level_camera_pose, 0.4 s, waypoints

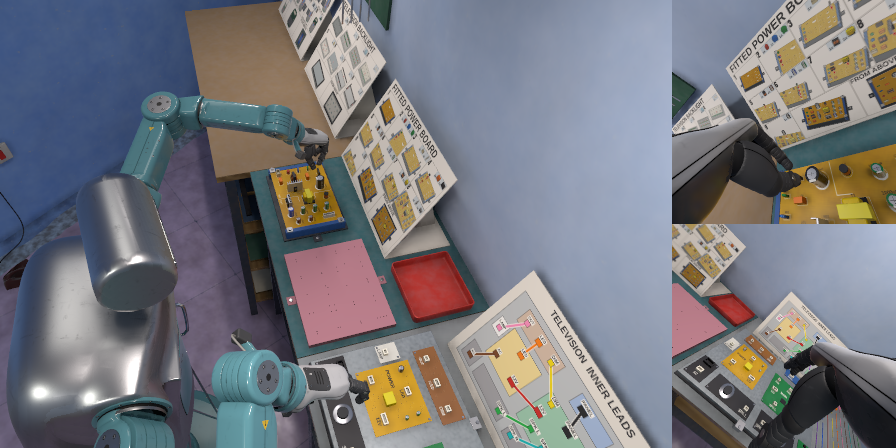R 5 796 296, 0 100 0, 96 0 28, 96, tips 15 -12 123, 21 106 124, 4 106 125. L -24 948 1024, 3 100 2, -73 4 -68, 1, tips 17 -35 125, 16 -57 125, 6 -44 75. Base. Camera 1916, 3 76 65, 100 -3 0
R501699324500600500596500528096t500500500i500500500m500500500 L494737506503600502427504432001t500500500i500500500m500500500 B500500500

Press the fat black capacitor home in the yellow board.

L474731517501600500406501465013t499508500i499491500
